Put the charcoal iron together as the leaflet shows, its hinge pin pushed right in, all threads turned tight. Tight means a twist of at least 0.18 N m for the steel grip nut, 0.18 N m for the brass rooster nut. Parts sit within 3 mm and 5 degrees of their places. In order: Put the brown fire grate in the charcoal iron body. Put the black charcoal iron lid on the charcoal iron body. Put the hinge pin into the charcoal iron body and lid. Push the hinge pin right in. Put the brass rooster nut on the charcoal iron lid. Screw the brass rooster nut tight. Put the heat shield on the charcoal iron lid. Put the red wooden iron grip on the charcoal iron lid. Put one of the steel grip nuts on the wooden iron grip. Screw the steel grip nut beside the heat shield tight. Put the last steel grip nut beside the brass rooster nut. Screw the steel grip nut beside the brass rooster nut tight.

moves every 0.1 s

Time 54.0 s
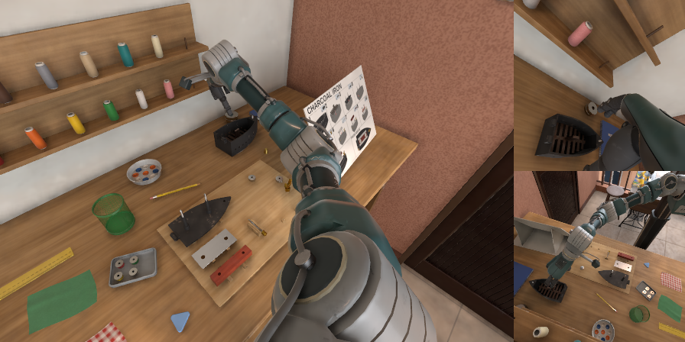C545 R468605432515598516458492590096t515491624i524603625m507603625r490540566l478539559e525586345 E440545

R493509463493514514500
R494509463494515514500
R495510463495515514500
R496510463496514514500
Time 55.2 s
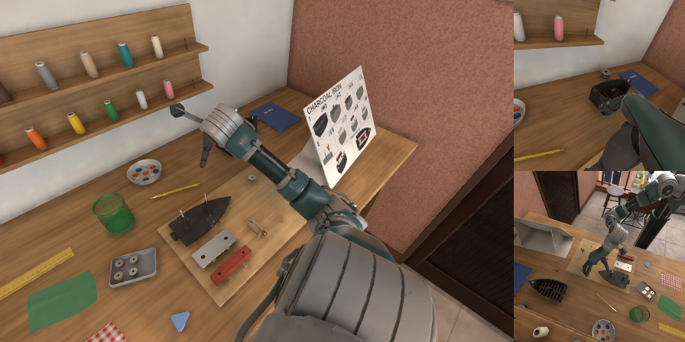C545 R461617390462592510517496598096t515488623i524604625m507607625r490540566l478539559e540616322 E440545

R500511462503514515500
R501511462504514514500
R500511462504514514500
R500511462505514514500
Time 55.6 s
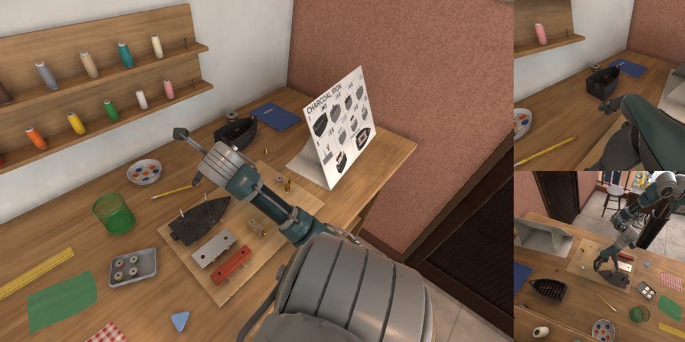C545 R461622374446580525539498592096t515488623i524604625m507607625r490540566l478539559e541628306 E440545

R501511462506514514500e502522452
R501512462507514513500e502519449
R502512462508514513500e501516446
R502513463508514512500e500512443
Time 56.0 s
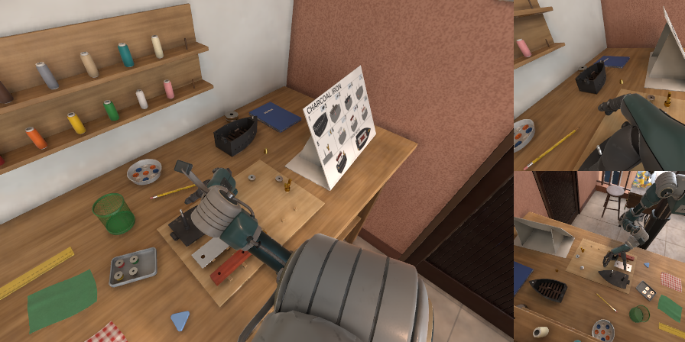C545 R461626360439566543557499582096t515488623i524604625m507607625r490540566l478539559e541636285 E440545

R502514464508514512500e506506452
R502518469507512510500e511500467
R501523476506509508500e515497481
R501524486504506505500e512496491
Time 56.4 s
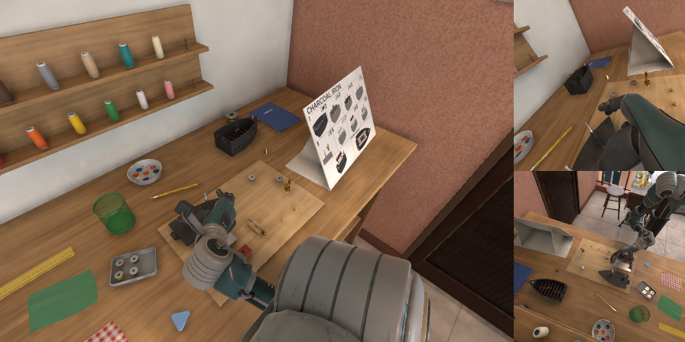C545 R462633348439553559570500572096t515488623i524604625m507607625r490540566l478539559e545637271 E440545

R500520494e510496502
R500512499e507497506
hold
hold
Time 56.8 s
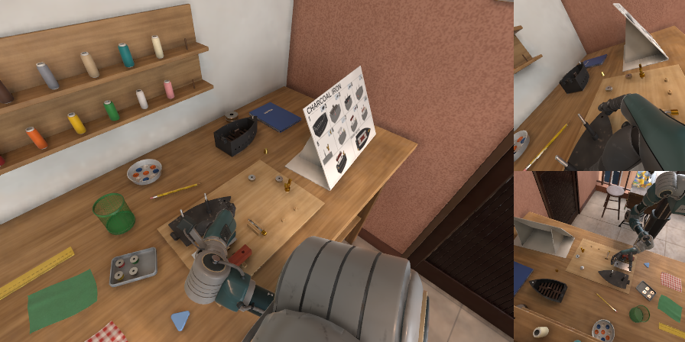C545 R462639347439550562572501570096t515488623i524604625m507607625r490540566l478539559e548636271 E440545

hold
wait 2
R499500500
hold
R499500500
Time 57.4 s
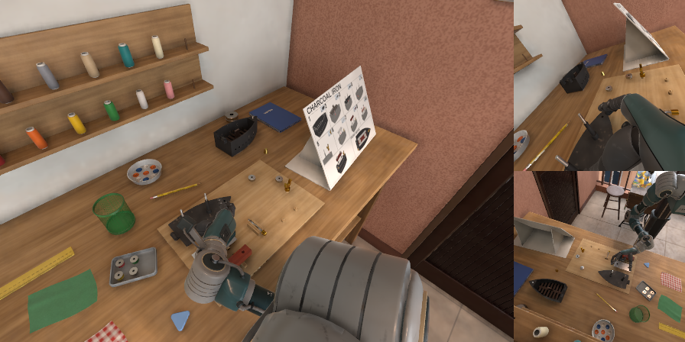C545 R462639347439550561571501570096t515488623i524604625m507607625r490540566l478539559e547636271 E440545

hold
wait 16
R496504503500499500500
R491509507
R486514512501499500500
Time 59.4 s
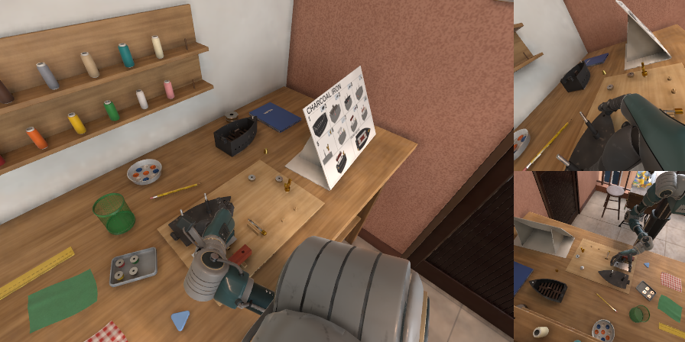C545 R460641349439551561571501571096t515488623i524604625m507607625r490540566l478539559e546637273 E440545

R484515514501499500500
R484514514e488502513
R486512513500499500500e489502513
R490508509
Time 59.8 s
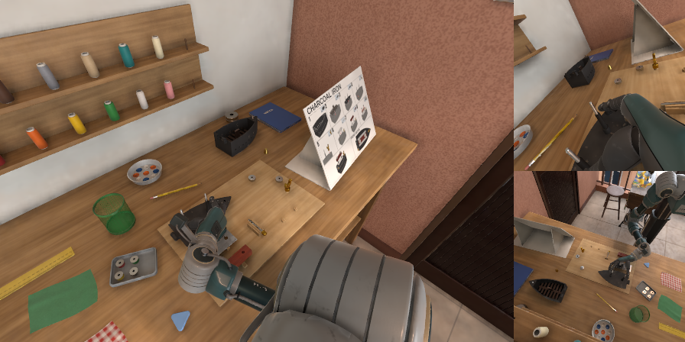C545 R454646354438550561570500571096t515488623i524604625m507607625r490540566l478539559e541638277 E440545

R494505505
R497502501
hold
hold
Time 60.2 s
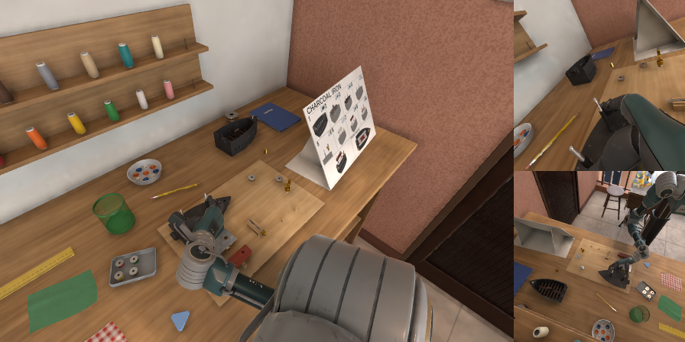C545 R452648356438550560570500572096t515488623i524606624m507607625r490540566l478539559e539638277 E440545

Ri499501500
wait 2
Rt500511501m500494500
Rt500516501i501499500m500489500
Rt500511501m500488500
Rt500503500m500489500
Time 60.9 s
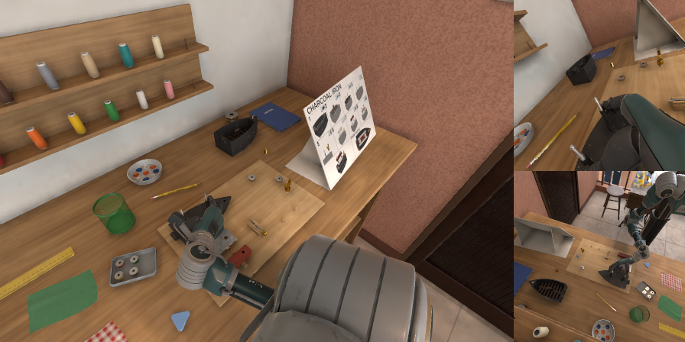C545 R452648356438550560570500572089t515499624i524605624m507599625r490540566l478539559e539638277 E440545

Rt500509501i500492502m500496500r500500499l500500499
Rt501520501i499487503m500492500r500500497l501500497
R500499499t501529500i499485503m500489500
Ri499489503m500488500r500500497
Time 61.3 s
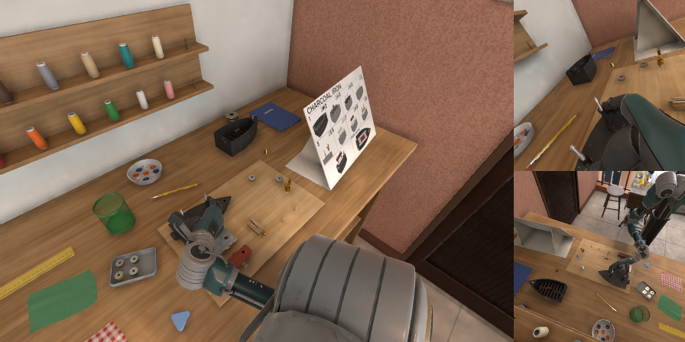C545 R452648356438550560570500572085t515500624i524601625m507599625r490540563l479539557e539638277 E440545

Rt501529499i500487502m499486500r500500497l501500498
Rl500500498
Rr500500497l500500498
Ri500489502m500486500r500500497l500500498
hold
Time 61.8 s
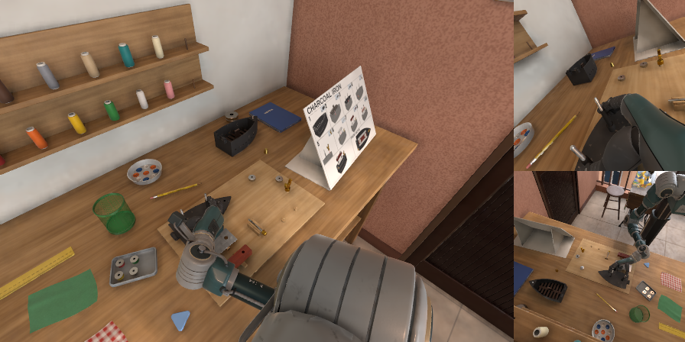C545 R452648356438550560570501572084t515500624i524599625m506598625r491540559l479540554e539638278 E440545

Rr500501498l500501498
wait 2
Rr499501499l500501499
hold
R501498499
R501496499r500501499l500501499
R501494500
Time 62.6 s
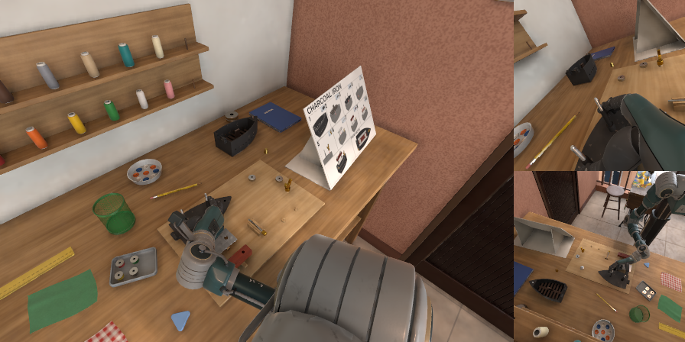C545 R452648356438550560570501572084t515500624i524600625m506599625r490541557l478542551e539638277 E440545

R500492499
R500489499
R500486498
R500484498t506528499m500485500r500501500
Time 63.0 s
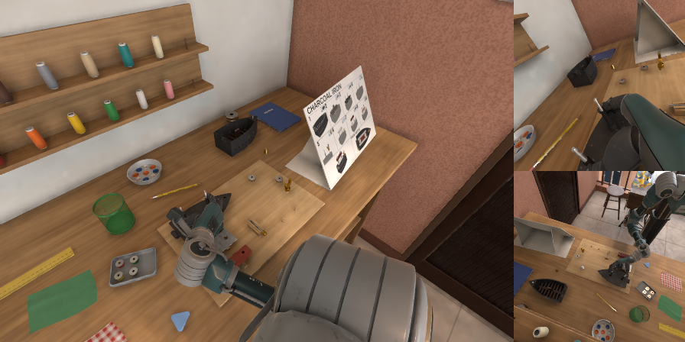C545 R452644356438550560570500572084t512500624i523600625m506599625r490542556l478542551e539638277 E440545

R501482498
R501480498e498499507
R501476498e497499509
R500479498
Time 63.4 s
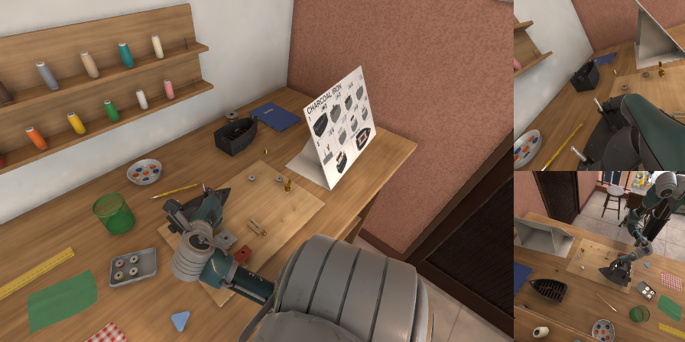C545 R452636356438550560570500572084t513500624i523600625m506599625r490543556l478542551e538638279 E440545

hold
hold
R501498498
hold
R501497498
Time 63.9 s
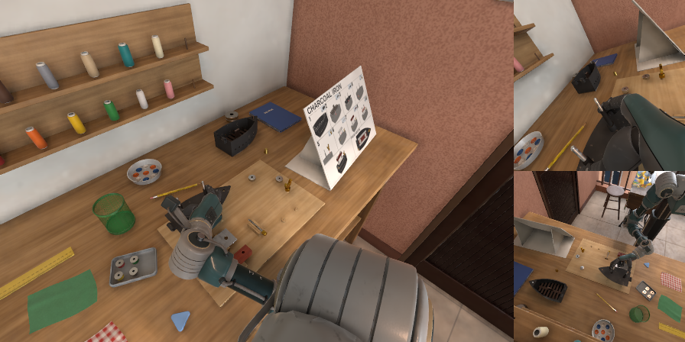C545 R452635356438550560570500572084t514500624i523600625m506599625r490543556l478542551e537638280 E440545

R500493498e500494501
R500485499t506528499i500489502m499485500e500486501
R501476499e500479502
R501472498e499478502
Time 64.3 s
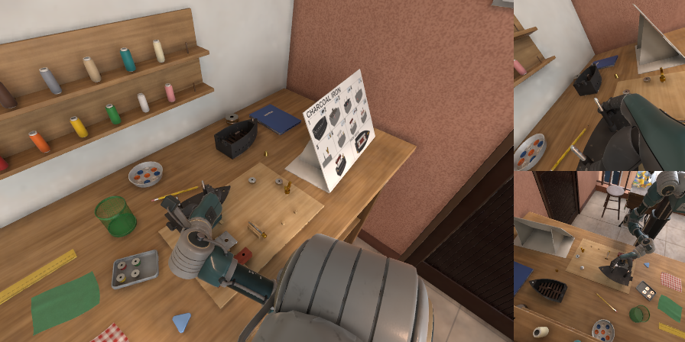C545 R452635356438550560570500572084t515500624i523600625m505599625r490543556l478542551e537638280 E440545

R501471498e499478502
R500475498e499478501
R501481498e502477500
R501489498t503528499m501485500e502484500
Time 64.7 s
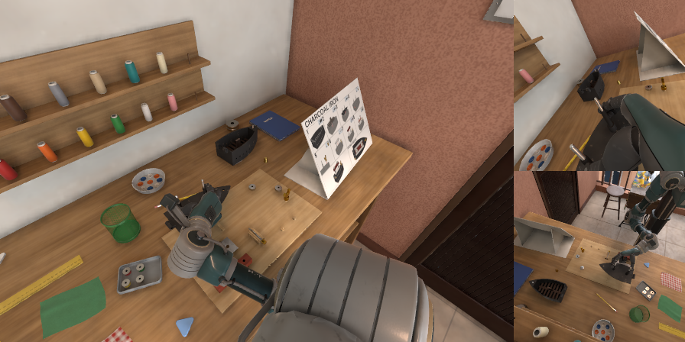C545 R452634356438550560570500572084t515500624i523600625m505599625r490543556l478542551e537638280 E440545

hold
hold
hold
hold
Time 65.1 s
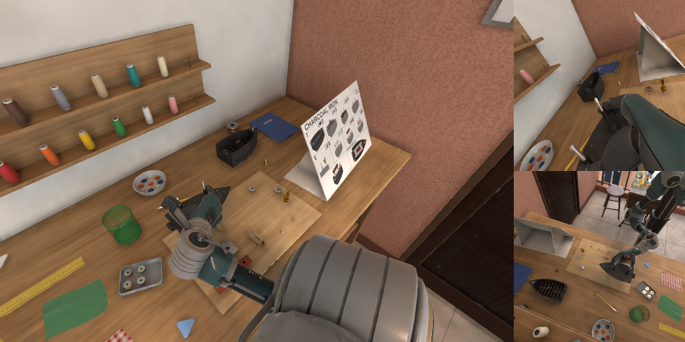C545 R452635356438550560570500572084t514500624i523600625m506599625r490543556l478542551e537638280 E440545

hold
R504498509
R507498522
R511498536e507493522
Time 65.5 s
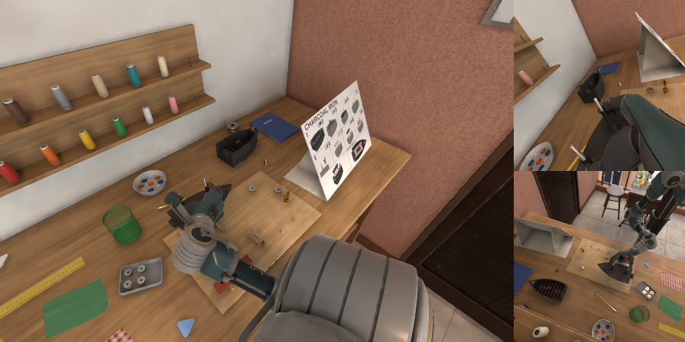C545 R453635361438550560570501572084t514500624i523600625m506599625r490543556l478542551e538638282 E440545

R513498542500499499500e509490527
R516497547t503528499e510488528
R518497548e510488527
R521497549e511487527
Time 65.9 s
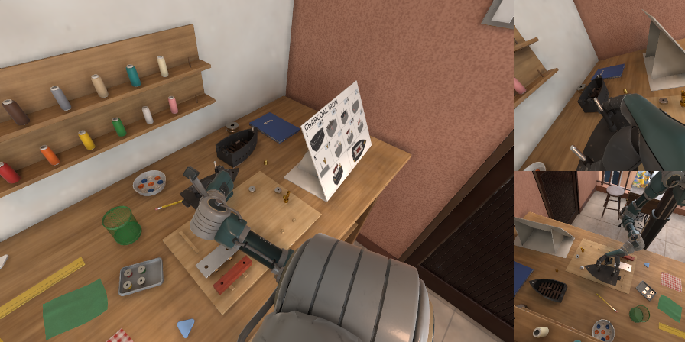C545 R458635377438551560569500572084t514500624i523600625m506599625r490543556l478542551e541634292 E440545

R523497549501499500500e512486526
R524497549e512484525
R525497548e511483525
R527497547500500499500e510483524
